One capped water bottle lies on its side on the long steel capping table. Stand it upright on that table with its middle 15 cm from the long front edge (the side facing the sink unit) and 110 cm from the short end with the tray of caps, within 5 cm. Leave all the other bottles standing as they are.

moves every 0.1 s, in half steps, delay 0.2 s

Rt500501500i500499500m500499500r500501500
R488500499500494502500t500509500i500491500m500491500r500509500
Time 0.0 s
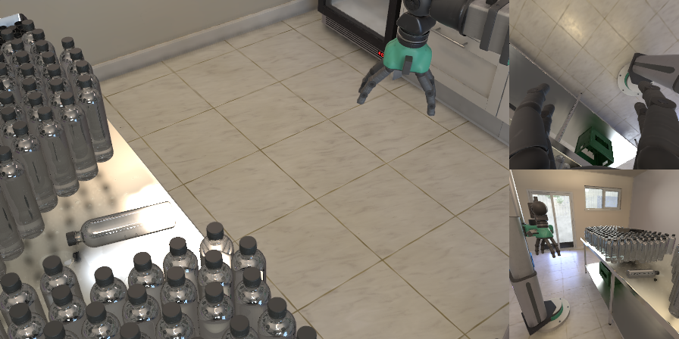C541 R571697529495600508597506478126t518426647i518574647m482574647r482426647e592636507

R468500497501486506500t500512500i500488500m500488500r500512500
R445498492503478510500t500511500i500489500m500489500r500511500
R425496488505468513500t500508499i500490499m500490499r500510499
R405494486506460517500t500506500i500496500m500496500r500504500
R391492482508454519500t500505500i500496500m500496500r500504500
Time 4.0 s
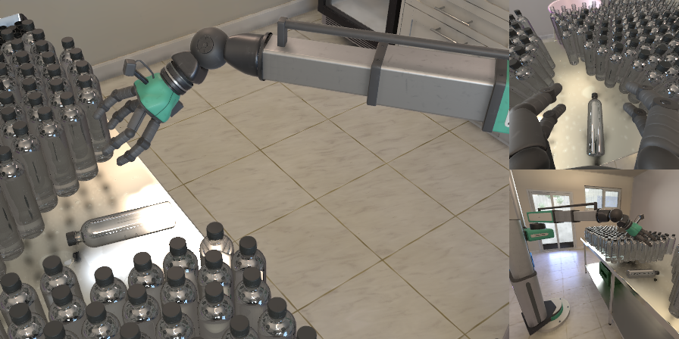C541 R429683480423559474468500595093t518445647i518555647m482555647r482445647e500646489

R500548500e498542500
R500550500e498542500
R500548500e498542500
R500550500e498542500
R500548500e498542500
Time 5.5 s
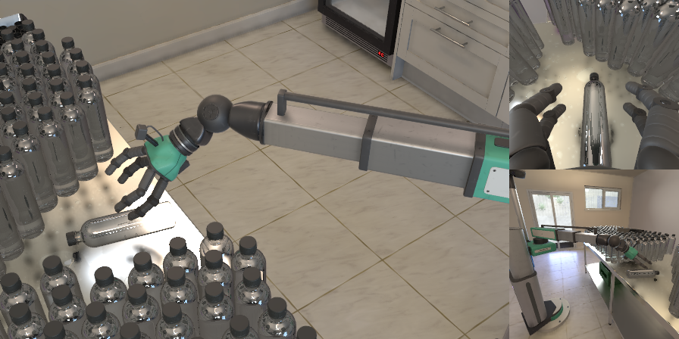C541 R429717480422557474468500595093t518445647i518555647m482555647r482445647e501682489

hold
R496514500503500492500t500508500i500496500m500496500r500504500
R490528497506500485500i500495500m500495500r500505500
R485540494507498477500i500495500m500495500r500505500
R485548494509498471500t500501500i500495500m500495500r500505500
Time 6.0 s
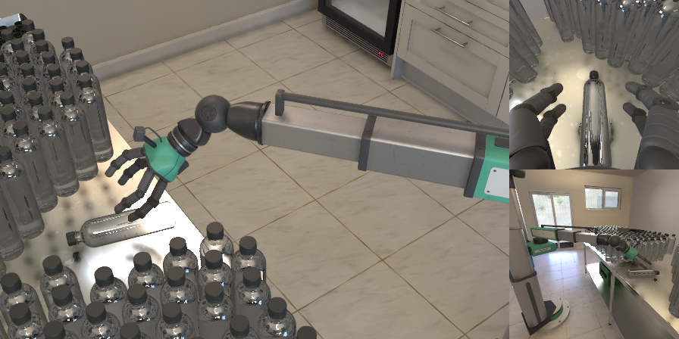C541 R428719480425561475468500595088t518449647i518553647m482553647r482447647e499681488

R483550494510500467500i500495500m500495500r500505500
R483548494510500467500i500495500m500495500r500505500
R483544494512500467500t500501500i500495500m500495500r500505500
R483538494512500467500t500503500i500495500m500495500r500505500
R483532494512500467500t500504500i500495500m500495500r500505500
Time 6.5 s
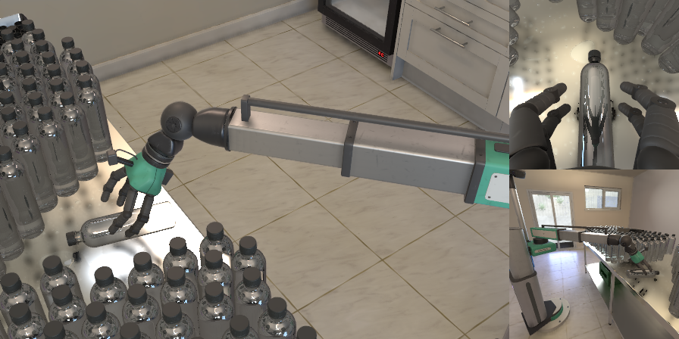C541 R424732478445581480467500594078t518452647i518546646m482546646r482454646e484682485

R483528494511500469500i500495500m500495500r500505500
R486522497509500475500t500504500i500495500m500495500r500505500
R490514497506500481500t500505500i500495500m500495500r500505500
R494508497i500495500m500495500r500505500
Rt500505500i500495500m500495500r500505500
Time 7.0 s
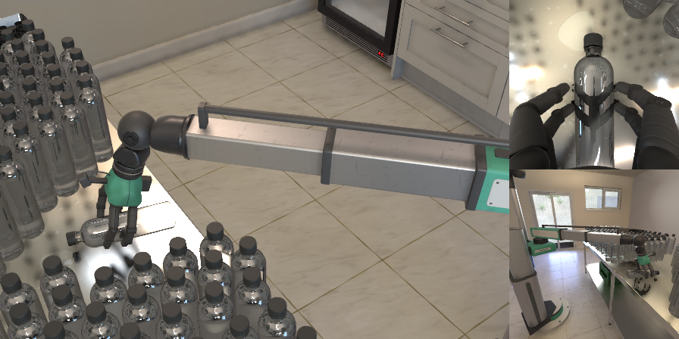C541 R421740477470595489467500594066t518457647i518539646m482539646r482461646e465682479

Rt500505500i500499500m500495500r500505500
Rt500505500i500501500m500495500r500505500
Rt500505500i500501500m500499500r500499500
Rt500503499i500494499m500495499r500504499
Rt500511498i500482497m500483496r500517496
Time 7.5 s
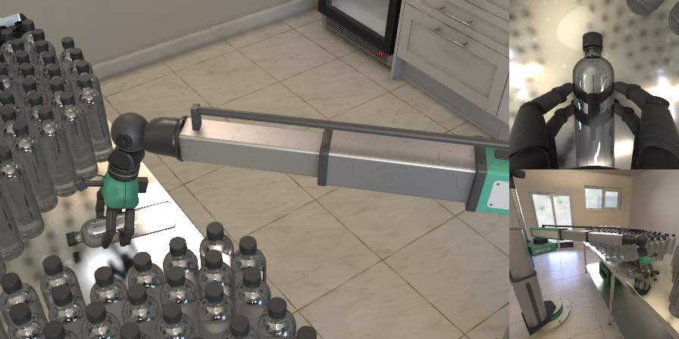C541 R420740477472596490467500594057t518464647i518537647m482534647r482466647e462682478

Rt500518495i500471493m500471492r500528492
Rt500522494i500469491m500469490r500532490
Ri500471491
hold
Rt500520495
R502496500500500502500
R504492500497500510500
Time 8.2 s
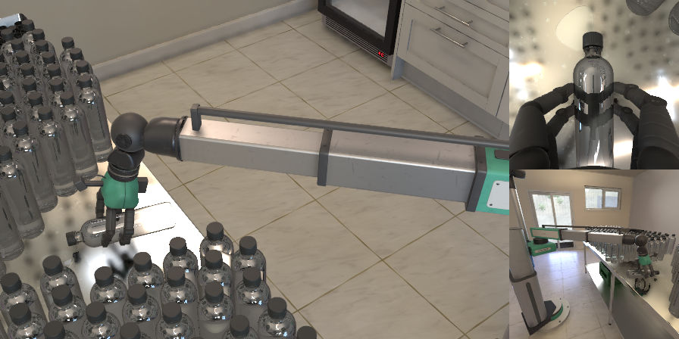C541 R420741477472595490467500594051t518466646i518533646m482531646r482468646e462682478

R510484503494500519500
R514476503491500527500
R516466504488500533500
R516460504488500535500
R516454502488500535500m500473491r500527491
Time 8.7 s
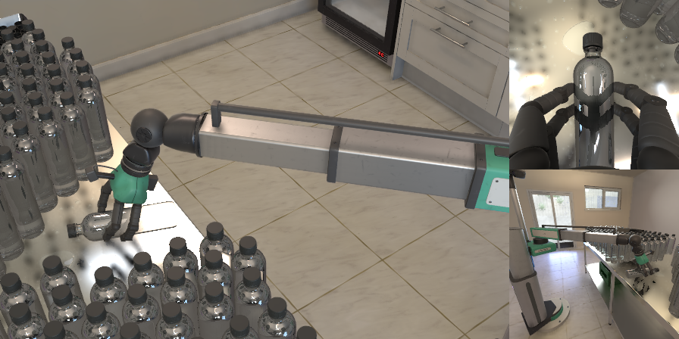C541 R422736477457589485467500594050t518467646i518533646m482530646r482469646e471682480

R513452495488500535500
R509448493488500535500
R505444490488500535500
R503442486490500535500
R500440484490500533500
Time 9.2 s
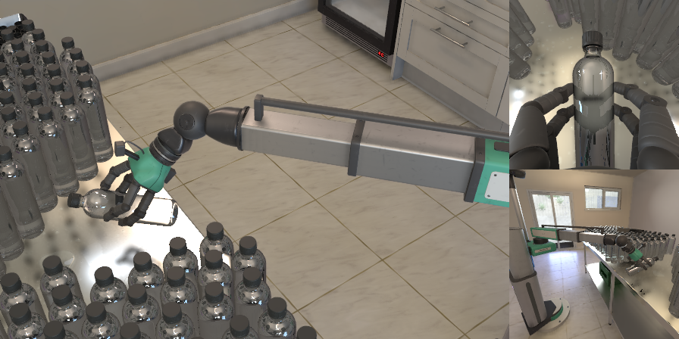C541 R424721476427564474467500594050t518467646i518533646m482530646r482470646e493681485

R500436482488500533500
R500432482488500535500
R500430480488500535500
R502430480488500535500
R504428482488500535500
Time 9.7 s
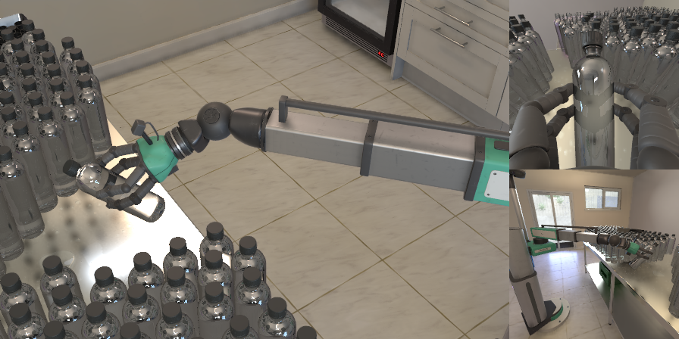C541 R423702471411533469467499594050t518467646i518533646m482530646r482470646e502681483

R506424485488500535500
R507424487488500535500
R511424489488500535500
R515422492488500535500
R519422496488500535500
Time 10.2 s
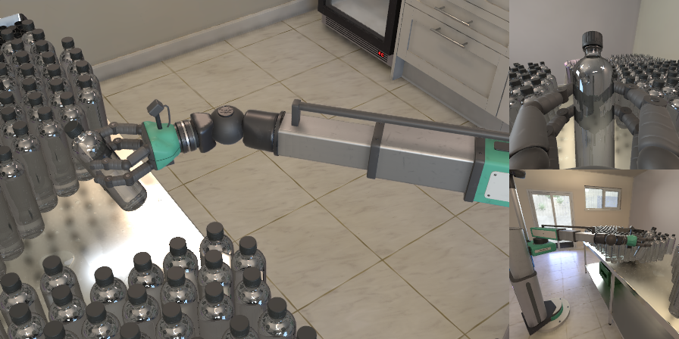C541 R425681467405499468468499595050t518467646i518533646m482529646r482470646e507681480

R522428500488500533500
R520444502491498527500
R516462504494498517500
R508480503497500510500
hold
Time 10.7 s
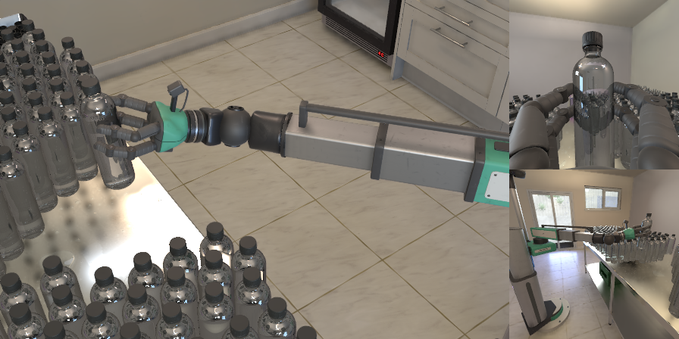C541 R430664467409472468467499594050t518467646i518533646m482529646r482470646e510681480

hold
hold
R500502500
R500508500e500510500
R500518500e500520500
R500530498e500532498
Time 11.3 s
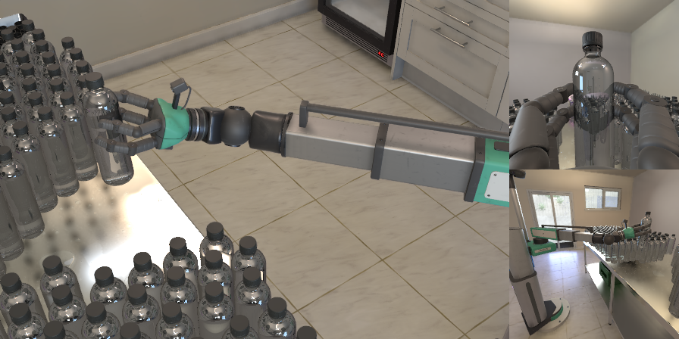C541 R430664467410471469468499595050t518467646i518533646m482529646r482470646e510681480

R500540498e500538498
R500548500e502542500
R500556500e502544500
R502554500500500500500e502542500
R502550500e502542500
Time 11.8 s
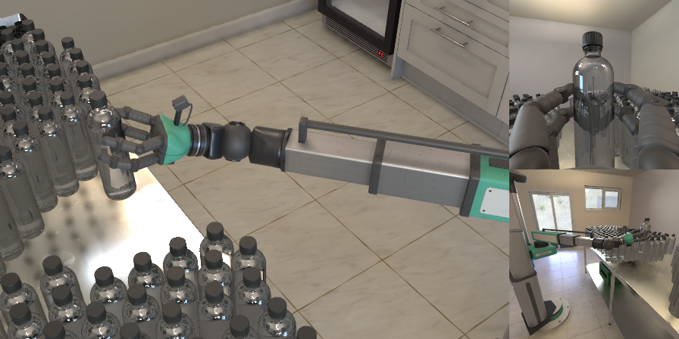C541 R430675467409471469468499595050t518467646i518533646m482529646r482470646e510693479

R500546500e500542500
R500548500e500542500
R500548500e500542500
R500546500e500542500
R500546500e500542500
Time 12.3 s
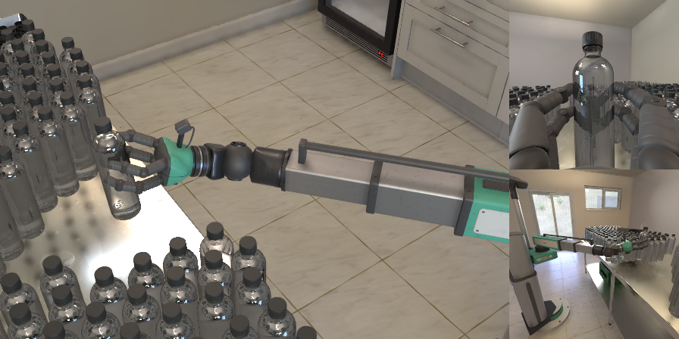C541 R430688467409472469468499595050t518467646i518533646m482529646r482470646e510705480

R500548500e500542500
R500550500e500542500
R500548500e500542500
R502546500e500542498
R502546498e500542498
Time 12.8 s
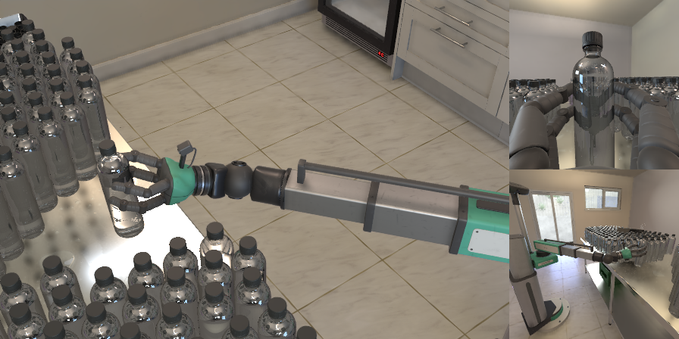C541 R430701467409472469468499595050t518467646i518533646m482529646r482470646e510718480

R500546498e500542500
R500544500e498542500
R500536500e498542500
R500526500e498532500
R500512500e500518500
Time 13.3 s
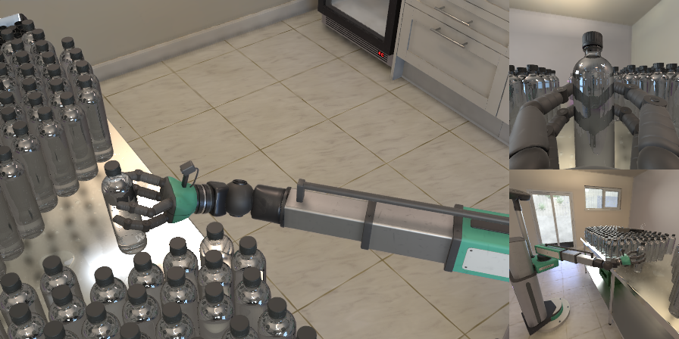C541 R430712467409471469468499595050t518467646i518533646m482529646r482470646e510728479

Re500504500
hold
R500500500
hold
hold
hold
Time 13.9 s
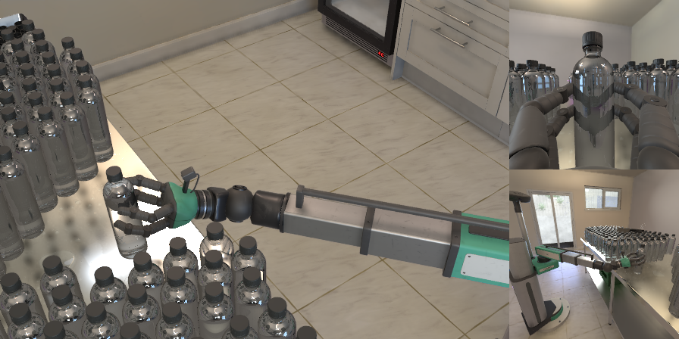C541 R430714467410471469468499595050t518467646i518533646m482529646r482470646e510732480

R500502500
R500504500e500506500
R500506500e500510500
R500506498e500510498
R500506498e500508498
R500498500e500498500
R498496502e500498502
Re500500500
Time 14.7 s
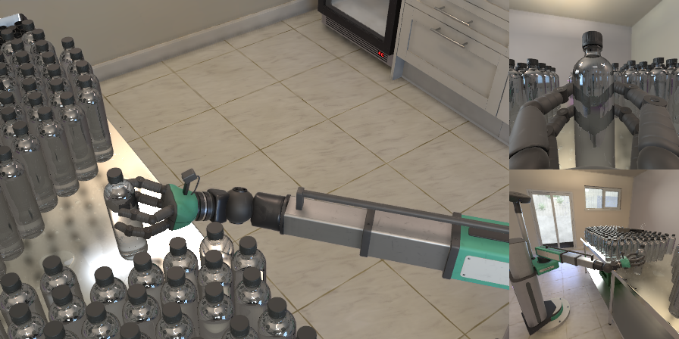C541 R430715467410470469467499595050t519467646i518533646m482529646r482470646e510734479

hold
hold
R502502500t500512497i500483496m500484496r500517496
Rt500502500i500497500m500497500r500503500
R500500500t500499500i500501500m500501500r500499500
Rt500498500i500502500m500502500r500498500
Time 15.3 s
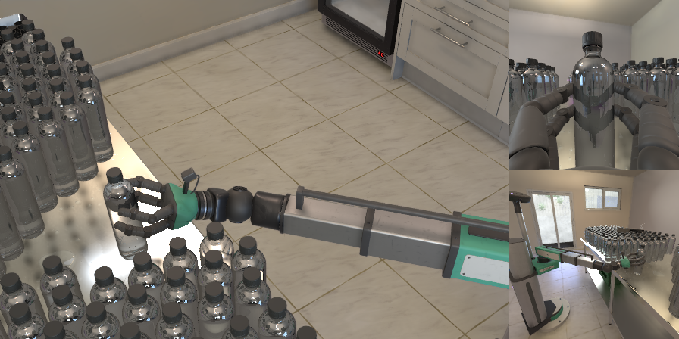C541 R430715467410471469467499595050t518466646i518533646m482530646r482470646e510733480

Rt500497500i500503500m500502500r500497500
Rt500494500i500505500m500508500r500493500
Rt500485500i500514500m500517500r500484500
Rt500479500i500521500m500524500r500477500
Rt500481500i500520500m500522500r500478500
Rt500489500r500486500
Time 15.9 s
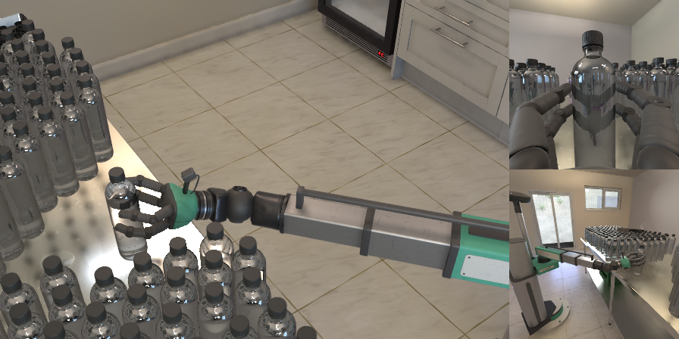C541 R430715467410471469467499595073t518454646i518544646m482543647r482457647e510733480

Ri500506500
hold
hold
hold
hold
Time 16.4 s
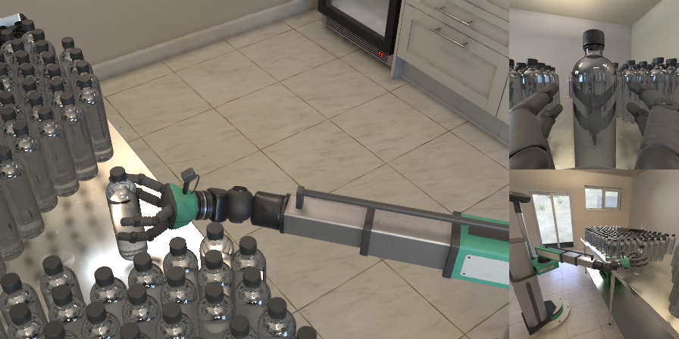C541 R430715467410471469468499595105t518439647i518561647m482560647r482440647e510733480

hold
R508500503
R523500507
R545500515
R566500521
R582500527
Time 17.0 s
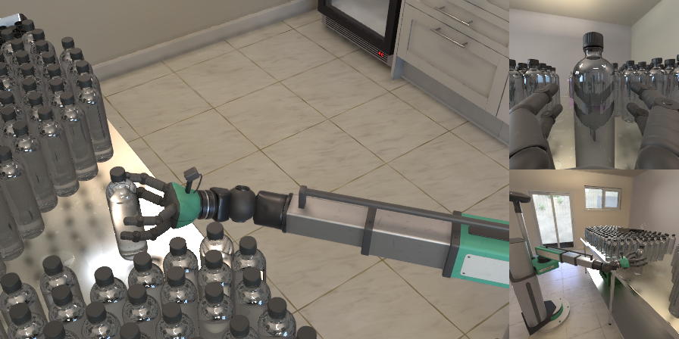C541 R434715468410471469468499595105t518439647i518561647m482560647r482440647e515733481

R586500527
R578500524
R560500520
R539500514
R517500506
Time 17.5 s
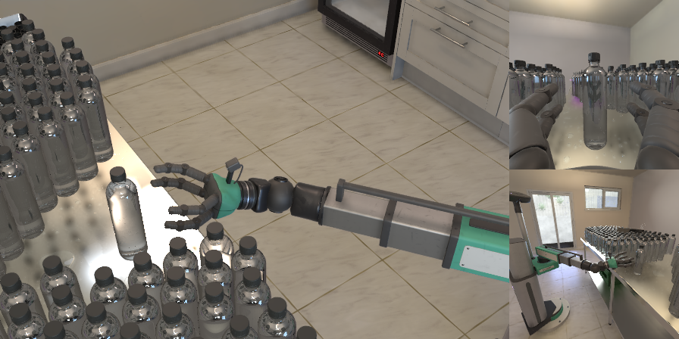C541 R453715475410471469468499595105t518439647i518561647m482560647r482440647e532733485

hold
hold
hold
hold
hold
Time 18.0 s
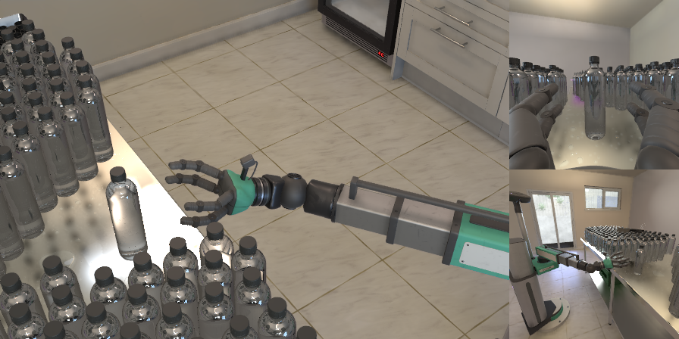C541 R458715477410471469467499595105t518439647i518561647m482560647r482440647e537733487

hold
hold
hold
hold
hold
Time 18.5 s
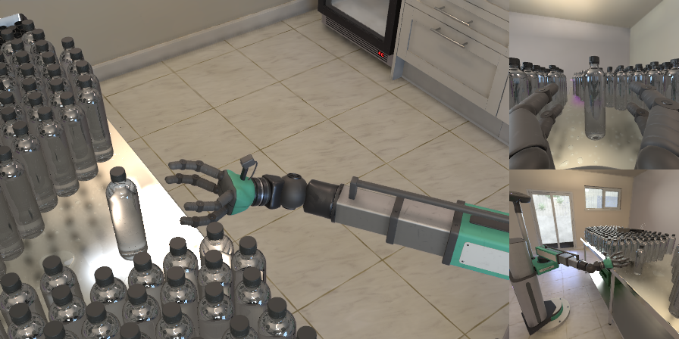C541 R458715477410471469468499595105t518439647i518561647m482560647r482440647e537733487

done
